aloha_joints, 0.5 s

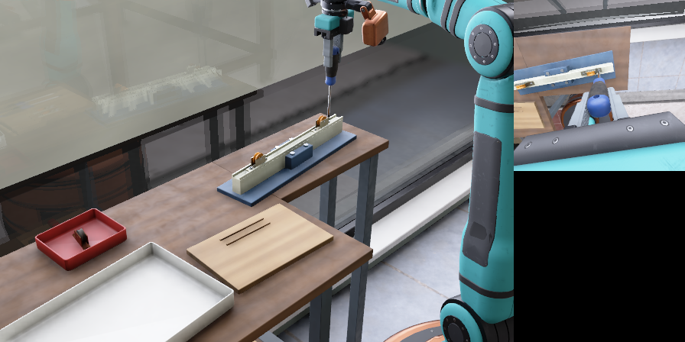R joints 11 2 92 0 86 154, 670 -114 233, 0 0 -100, 26 -97 0, 31. Camera -471 968 817, 70 -51 -50, -60 -80 -1
[0.185, 0.038, 1.602, 0.002, 1.501, 2.693, 0.28]

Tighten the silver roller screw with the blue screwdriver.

[0.189, 0.043, 1.594, -0.001, 1.497, 1.480, 0.20]
